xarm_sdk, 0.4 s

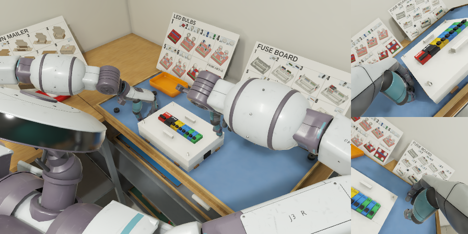R 643 -182 161, 0 0 -100, 95 -32 0, 22, tips 21 37 153, 34 79 154, 9 79 155. L 707 177 34, 0 1 -100, -86 51 0, 18, tips 21 -36 155, 34 -74 155, 9 -74 155. Camera -44 -398 824, 66 38 -65, 46 -89 -6
right.set_servo_cartesian([643.3, -181.9, 161.3, -179.9, -0.1, 71.5])
right.set_gripper_position(158)
right.move_thumb(21.2, 36.6, 153.1)
right.move_index(33.5, 78.9, 154.4)
right.move_middle(9.2, 79.2, 154.6)
left.set_servo_cartesian([706.7, 176.7, 33.6, 179.9, 0.4, -120.6])
left.set_gripper_position(129)
left.move_thumb(21.3, -35.9, 154.7)
left.move_index(33.8, -74.4, 154.9)
left.move_middle(9.4, -74.3, 154.7)

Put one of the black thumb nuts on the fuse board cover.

right.set_servo_cartesian([644.5, -182.2, 160.6, -179.8, -0.1, 71.5])
right.set_gripper_position(162)
right.move_thumb(21.3, 36.1, 153.3)
right.move_index(33.2, 79.3, 154.9)
right.move_middle(9.2, 78.8, 154.7)
left.set_servo_cartesian([708.5, 176.6, 30.2, 180.2, 0.4, -120.5])
left.set_gripper_position(0)
left.move_thumb(23.1, -57.4, 147.9)
left.move_index(32.9, -66.5, 152.2)
left.move_middle(8.4, -66.3, 151.0)
